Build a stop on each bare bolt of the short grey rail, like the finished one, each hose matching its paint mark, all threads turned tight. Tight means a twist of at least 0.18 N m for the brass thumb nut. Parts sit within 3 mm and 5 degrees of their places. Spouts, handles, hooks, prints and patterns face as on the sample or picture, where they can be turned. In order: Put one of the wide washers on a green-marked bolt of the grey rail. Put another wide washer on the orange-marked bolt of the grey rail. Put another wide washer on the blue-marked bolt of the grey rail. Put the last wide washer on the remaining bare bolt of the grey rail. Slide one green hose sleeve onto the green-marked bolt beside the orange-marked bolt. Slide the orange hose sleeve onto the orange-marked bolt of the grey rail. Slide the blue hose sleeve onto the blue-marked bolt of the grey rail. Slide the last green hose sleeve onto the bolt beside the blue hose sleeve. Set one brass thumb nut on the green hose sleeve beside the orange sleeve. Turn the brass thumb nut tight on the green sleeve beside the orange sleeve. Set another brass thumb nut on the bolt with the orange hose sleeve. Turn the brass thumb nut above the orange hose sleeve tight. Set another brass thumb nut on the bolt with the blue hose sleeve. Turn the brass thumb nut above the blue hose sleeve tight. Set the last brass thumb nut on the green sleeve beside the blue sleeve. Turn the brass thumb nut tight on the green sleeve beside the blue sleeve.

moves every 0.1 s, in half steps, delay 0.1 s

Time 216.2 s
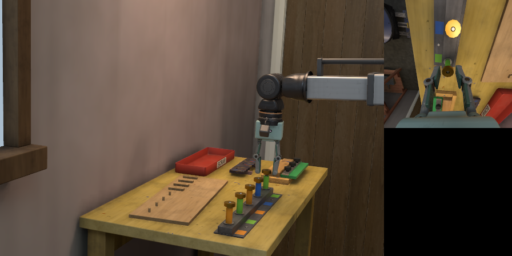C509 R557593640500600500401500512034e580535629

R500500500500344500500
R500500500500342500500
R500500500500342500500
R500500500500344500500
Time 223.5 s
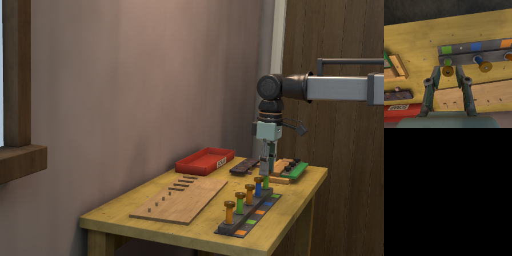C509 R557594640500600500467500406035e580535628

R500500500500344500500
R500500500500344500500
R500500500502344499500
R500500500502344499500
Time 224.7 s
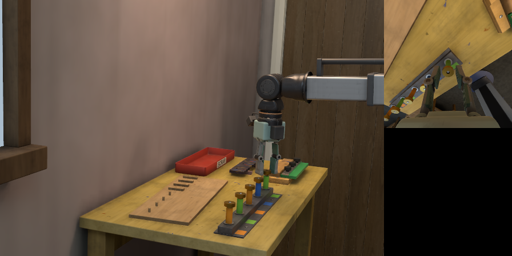C509 R557594640500600500582500557035e579535628

R500500500500518500500
R500500500500582500500
R500500500500626500500
R500500500500648500500
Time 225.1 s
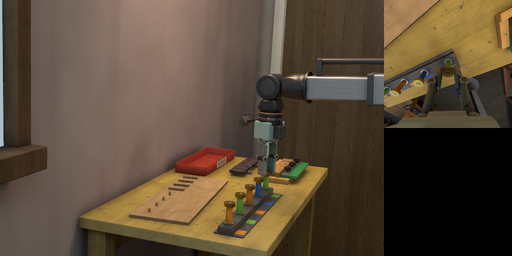C509 R557594640500600500571500570025e579535628

R500500500500654500500
R500500500500656500500
R500500500500656500500
R500500500500658500500
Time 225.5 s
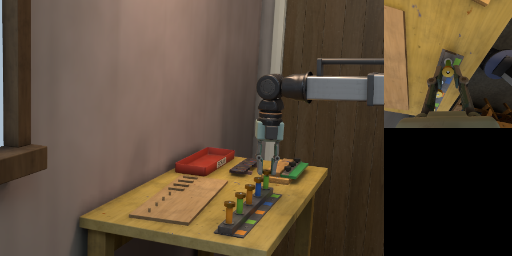C509 R557594640500600500600500502024e580535629

R500500500500658500500
R500500500500658500500
R500500500500656500500
R500500500500656500500
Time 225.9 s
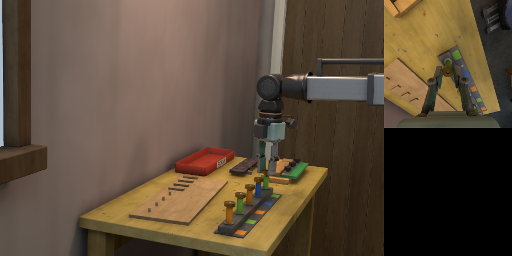C509 R557594640500600500560500420024e580535629

R500500500500656500500
R500500500500658500500
R500500500500658500500
R500500500500658500500
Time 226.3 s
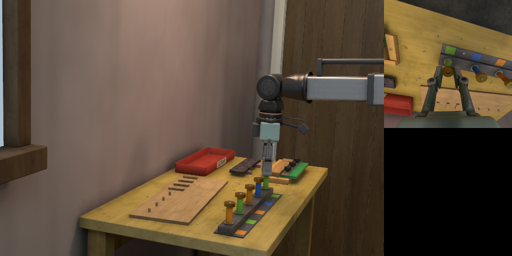C509 R557594640500600500492500400024e580535628

R500500500500656500500
R500500500500656500500
R500500500500656500500
R500500500500658500500
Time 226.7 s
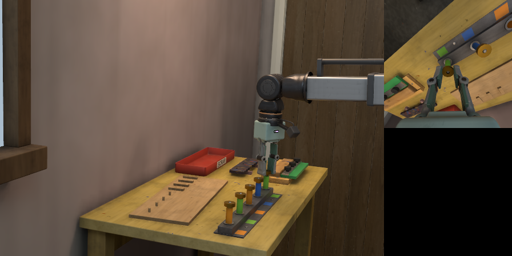C509 R557594640500600500414500448024e580535628

R500500500500658500500
R500500500500658500500
R500500500500656500500
R500500500500656500500
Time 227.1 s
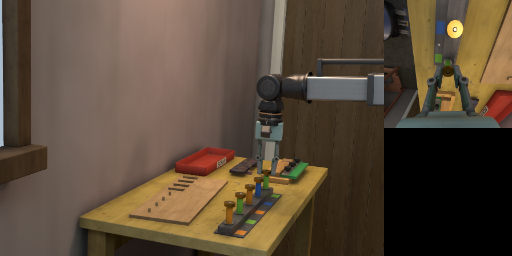C509 R557594640500600500404500529024e580535628

R500500500500656500500
R500500500500658500500
R500500500500658500500
R500500500500650500500
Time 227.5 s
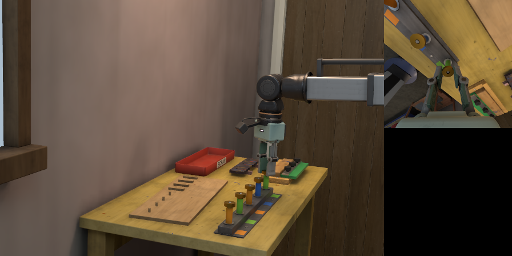C509 R557594640500600500448500585024e580535628

R500500500500610500500
R500500500500564500500
R500500500500528500500
hold
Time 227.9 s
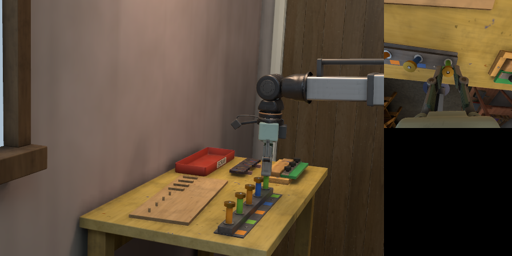C509 R557594640500600500522500598024e579535628

hold
hold
R500500500500498500510
R500500500500490500500
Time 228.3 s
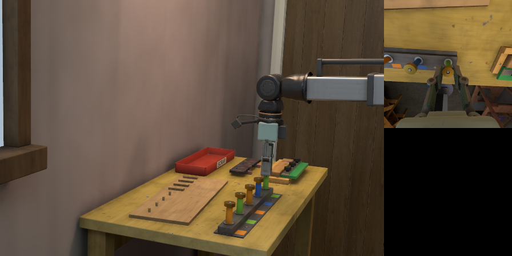C509 R557594640500600500526500597024e579535628

R500500500500452500500
R500500500500408500500
R500498500500372500500
R500500500500354500500
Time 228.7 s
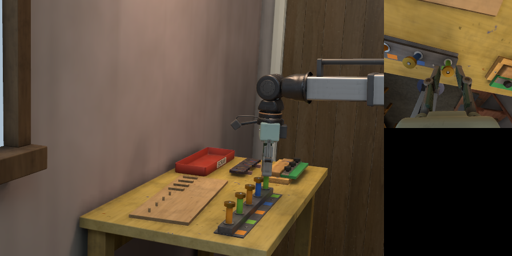C509 R557594640500600500499500600035e579535628

R500500500500346500500
R500500500500344500500
R500500500500344500500
R500500500500344500500
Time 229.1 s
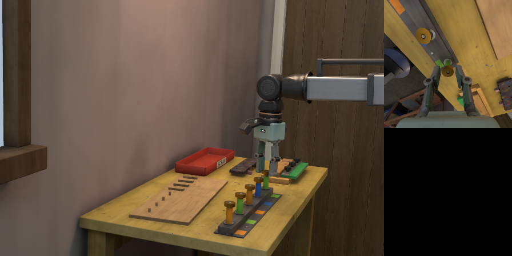C509 R557594640500600500426500568035e580535628

R500500500500344500500
R500500500500342500500
R500500500500342500500
R500500500500344500500
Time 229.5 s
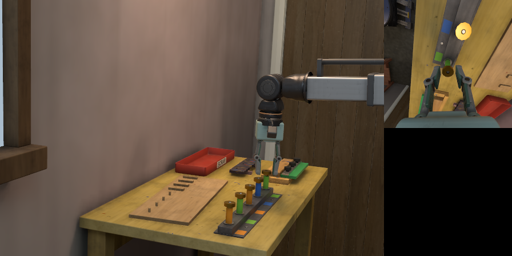C509 R557594640500600500400500502035e580535628

R500500500500344500500
R500500500500344500500
R500500500500344500500
R500500500500344500500
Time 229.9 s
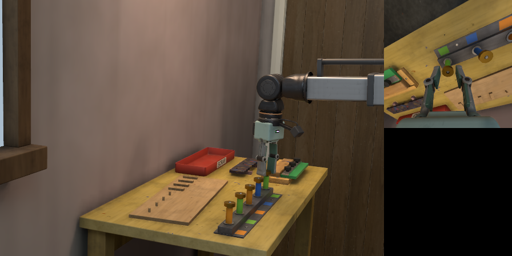C509 R557594640500600500440500420035e580535628

R500500500500344500500
R500500500500342500500
R500500500500342500500
R500500500500344500500
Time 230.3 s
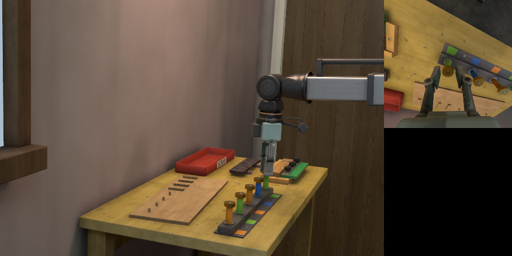C509 R557594640500600500519500402035e580535629

R500500500500344500500
R500500500500344500500
R500500500500344500500
R500500500501344502500
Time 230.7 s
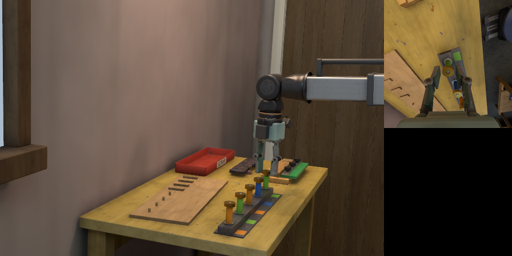C509 R557594640500600500586500448035e579535629

R500500500501344502500
R500500500501342502500
R500500500500342500500
R500500500500350500500
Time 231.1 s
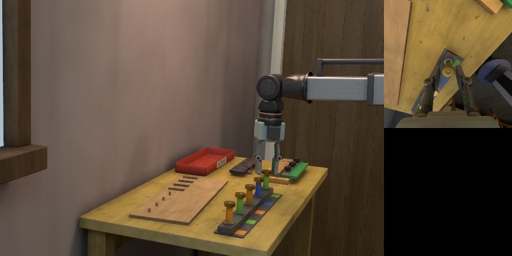C509 R557594640500600500598500519035e580535629

R500500500500390500500
R500500500500442500479
R500500500500518500500
R500500500500582500500
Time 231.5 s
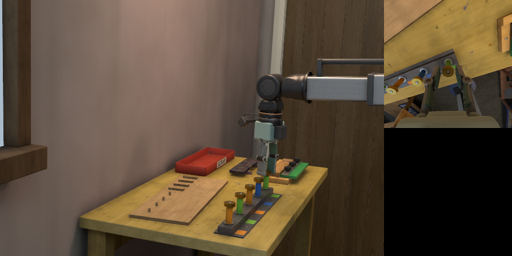C509 R557594640500600500566500575034e580535629

R500502500500626500500
R500502500500648500500
R500502500500654500500
R500502500500656500500
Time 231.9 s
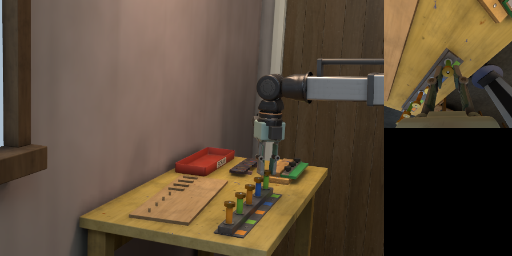C509 R557594640500600500595500532023e580535629

R500502500500656500500
R500502500500656500500
R500502500500658500500
R500502500500658500500
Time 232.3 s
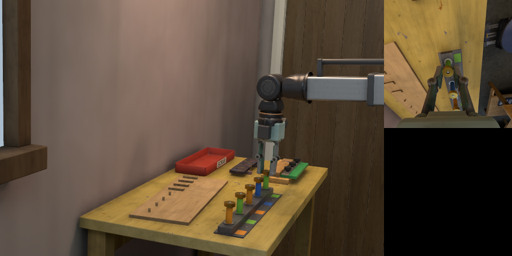C509 R557594640500600500582500443023e580535628

R500502500500658500500
R500502500500656500500
R500502500500656500500
R500502500500656500500
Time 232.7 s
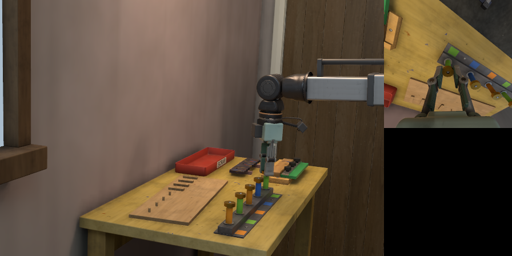C509 R557594640500600500513500401023e580535628

R500502500500658500500
R500502500500658500500
R500502500500658500500
R500502500500656500500
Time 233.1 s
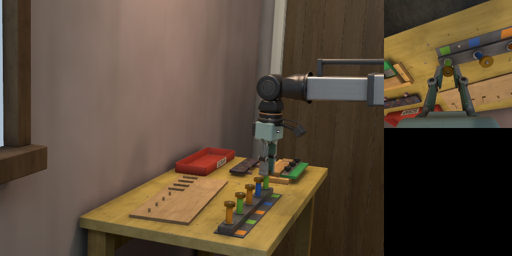C509 R557594640500600500435500424023e580535628

R500502500500656500500
R500502500500656500500
R500502500500658500500
R500502500500658500500
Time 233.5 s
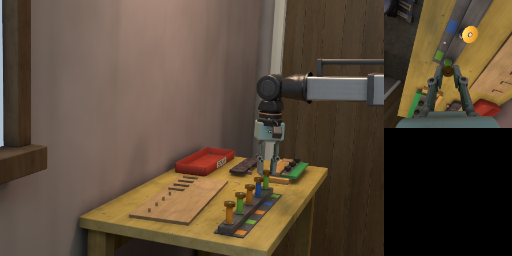C509 R557594640500600500401500487023e580535628

R500502500500658500500
R500502500500656500500
R500502500500656500500
R500502500500656500500
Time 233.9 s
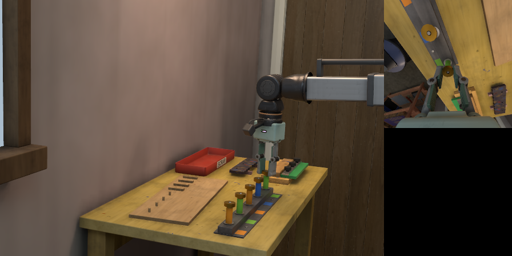C509 R557594640500600500424500565023e579535628

R500502500500658500500
R500502500500650500500
R500502500500612500500
hold
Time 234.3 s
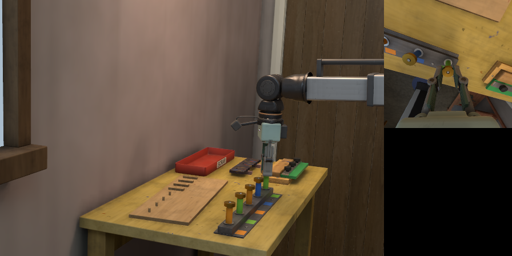C509 R557594640500600500507500600023e579535628

hold
hold
hold
hold
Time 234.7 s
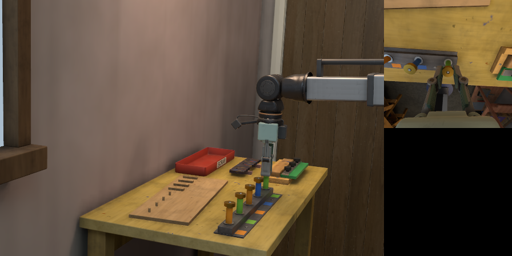C509 R557594640500600500526500597023e579536629

R500500500500500500511
R500500500500490500500
R500500500500452500500
R500500500500406500500
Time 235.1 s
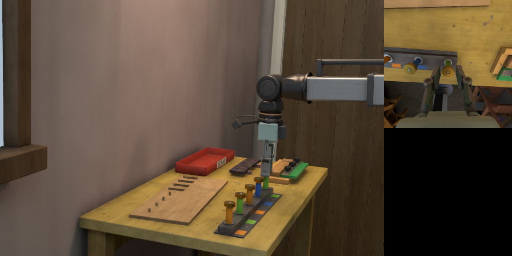C509 R557594640500600500524500597034e579536629

R500500500500370500500
R500500500500352500500
R500500500500348500500
R500500500500344500500
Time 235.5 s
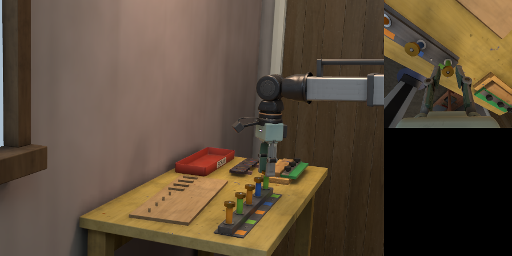C509 R557594640500600500460500592035e579536628

R500500500500344500500
R500500500500344500500
R500500500500344500500
R500500500500344500500
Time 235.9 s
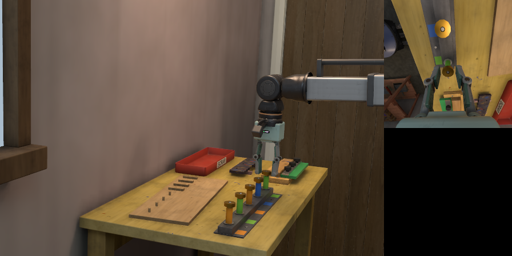C509 R557594640500600500405500532035e580536628

R500500500500344500500
R500500500500344500500
R500500500500344500500
R500500500500342500500
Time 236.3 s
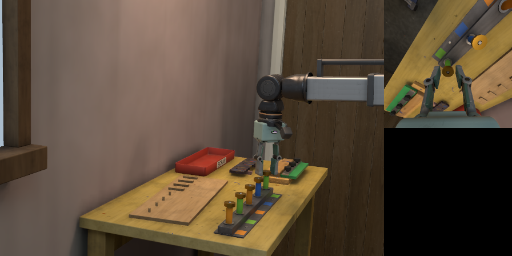C509 R557594640500600500413500451035e580536628

R500500500500342500500
R500500500500342500500
R500500500500344500500
R500500500500344500500
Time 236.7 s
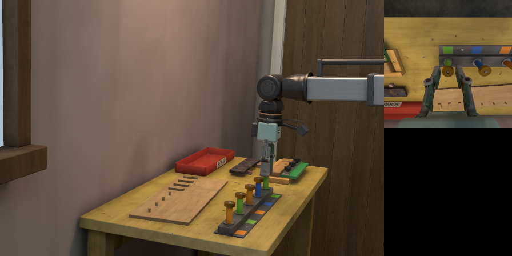C509 R557594640500600500478500402035e580536628

R500500500500344500500
R500500500500344500500
R500500500500344500500
R500500500500344500500
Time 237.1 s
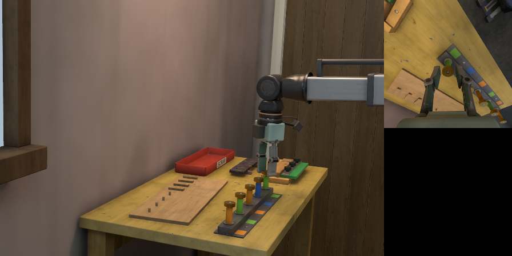C509 R557594640500600500557500418035e580536629

R500500500500344500500
R500500500500344500500
R500500500500342500500
R500500500500342500500
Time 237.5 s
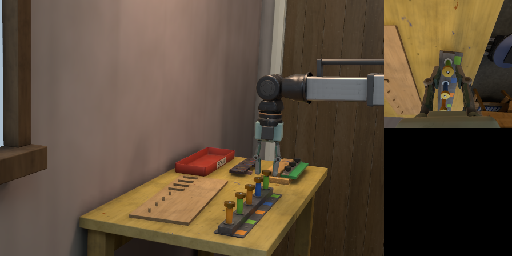C509 R557594640500600500599500487035e579536629

R500500500501342502500
R500500500501352502500
R500500500500390500500
R500500500500442500479
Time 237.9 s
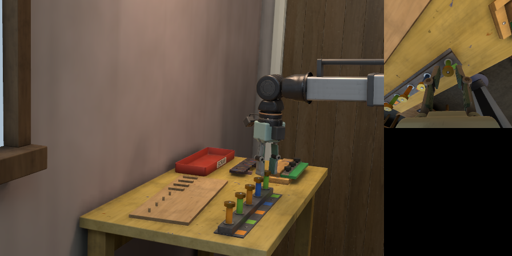C509 R557594640500600500577500564035e580535628

R500502500500518500500
R500500500500582500500
R500500500500626500500
R500500500500646500500
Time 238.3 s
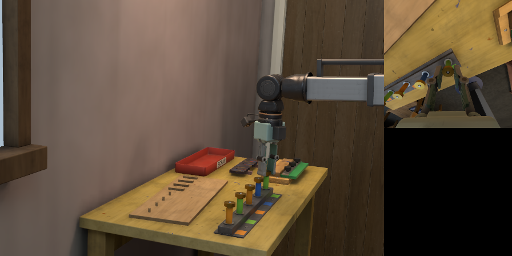C509 R557594640500600500581500558025e580536628

R500500500500654500500
R500500500500656500500
R500500500500658500500
R500500500500658500500
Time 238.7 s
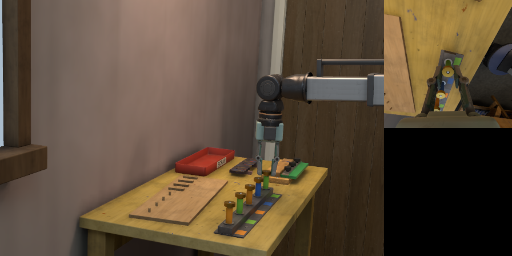C509 R557594640500600500598500481025e580536628

R500502500500658500500
R500502500500656500500
R500500500500656500500
R500500500500656500500
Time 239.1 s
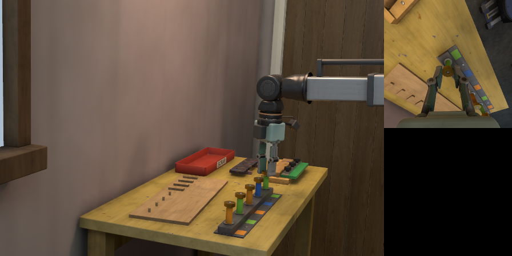C509 R557594640500600500552500414025e580536629

R500500500500658500500
R500500500500658500500
R500500500500658500500
R500500500500656500500
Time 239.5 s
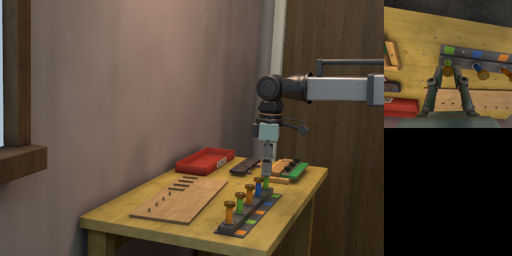C509 R557594640500600500471500404025e580536628

R500500500500656500500
R500500500500656500500
R500500500500658500500
R500500500500658500500
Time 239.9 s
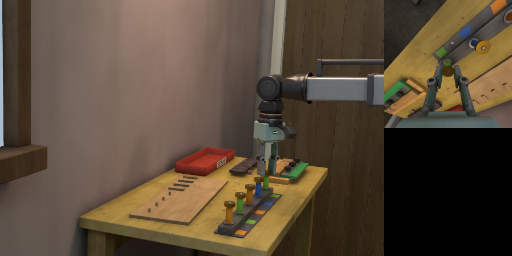C509 R557594640500600500415500448025e580536628

R500500500500658500500
R500500500500656500500
R500500500500656500500
R500500500500656500500
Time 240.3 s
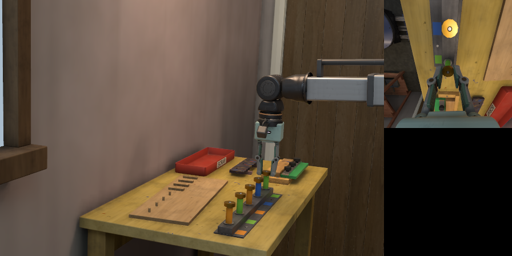C509 R557594640500600500404500529025e580536628

R500500500500658500500
R500500500500658500500
R500500500500658500500
R500500500500650500500
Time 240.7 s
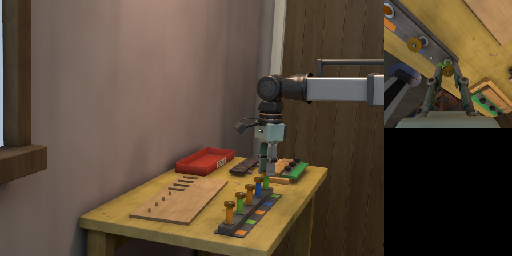C509 R557594640500600500457500590025e580536628

R500500500500610500500
R500500500500564500500
hold
hold
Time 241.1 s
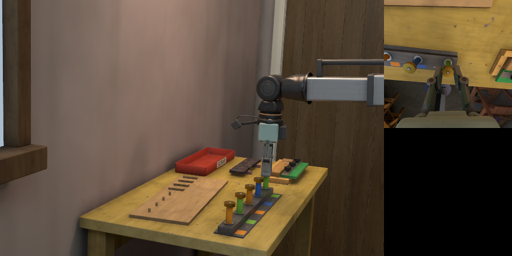C509 R557594640500600500522500598025e580536628

hold
hold
R500500500500500500510
R500500500500492500509
R500500500500454500500
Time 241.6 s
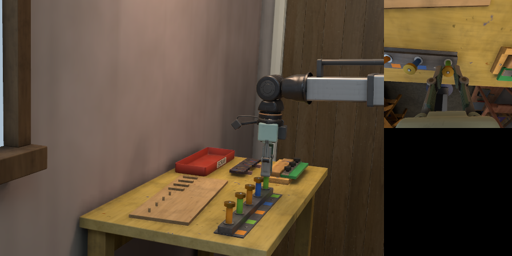C509 R557594640500600500525500597025e580536628

R500500500500412500500
R500500500500376500500
R500500500500358500500
R500500500500352500500
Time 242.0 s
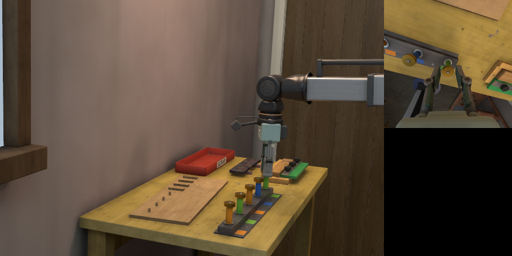C509 R557594640500600500491500600034e580536628

R500500500500350500500
R500500500500348500500
R500500500500348500500
R500500500500348500500
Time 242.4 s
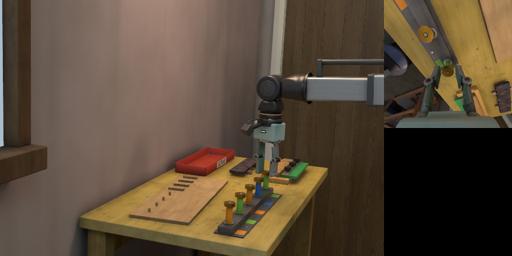C509 R557594640500600500422500563034e580536628

R500500500500350500500
R500500500500350500500
R500500500500348500500
R500500500500348500500
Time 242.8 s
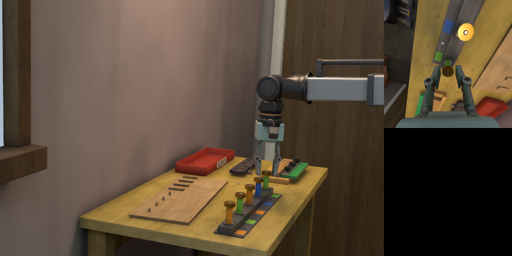C509 R557594640500600500400500497034e580536628

R500500500500348500500
R500500500500350500500
R500500500500350500500
R500500500500348500500
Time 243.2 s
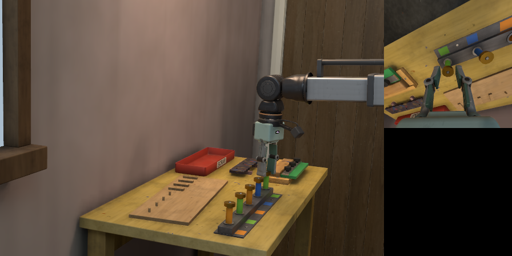C509 R557594640500600500441500419034e580536629

R500500500500348500500
R500500500500348500500
R500500500500350500500
R500500500500350500500
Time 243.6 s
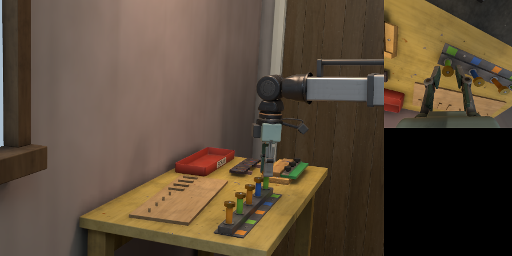C509 R557594640500600500517500402034e580536629

R500500500500356500500
R500500500500392500500
R500500500500442500480
R500500500500516500500
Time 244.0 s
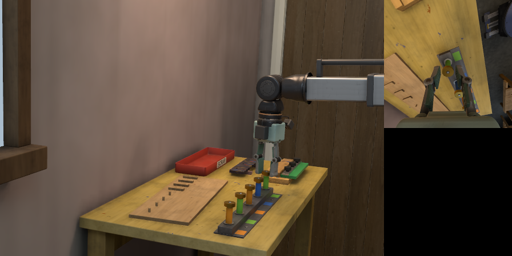C509 R557594640500600500580500440034e579536629

R500502500500578500500
R500502500500620500500
R500502500500638500500
R500502500500644500500
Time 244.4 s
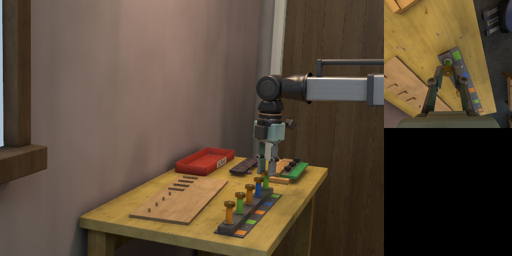C509 R557594640500600500572500430024e579536629

R500502500502646499500
R500502500502648499500
R500502500500648500500
R500502500500648500500
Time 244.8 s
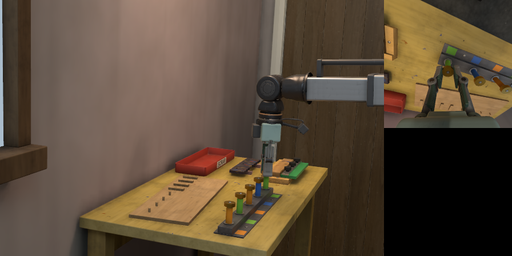C509 R557594640500600500494500400023e580536629

R500502500500646500500
R500502500500646500500
R500502500500646500500
R500502500500648500500
